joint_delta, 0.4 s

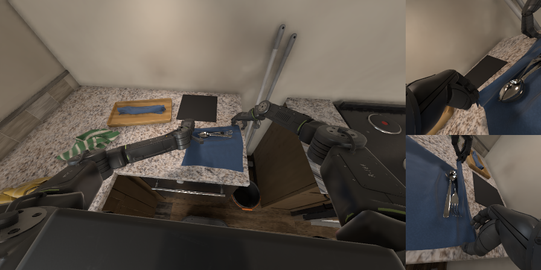R joints 69 26 -95 47 120 -41 -60, 632 -143 939, 0 1 -100, 46 89 1, 38, tips 12 14 104, 18 65 105, 3 65 105, -11 66 102, -23 67 92. L joints 41 35 -72 101 -6 -63 78, 566 108 968, 35 0 -94, -94 0 -35, 0, tips 16 -43 100, 18 -51 107, 4 -39 101, -10 -41 102, -23 -42 92. Torso joints 882. Base. Head 6 54. Camera 127 7 1542, 58 6 -81, 10 -100 0

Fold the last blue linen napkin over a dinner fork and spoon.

R486486509472501494476501t500500500i500500500m500500500r500500500l500500500 Lt502478485i498525489m500501500r500500500l500500500 B500500500
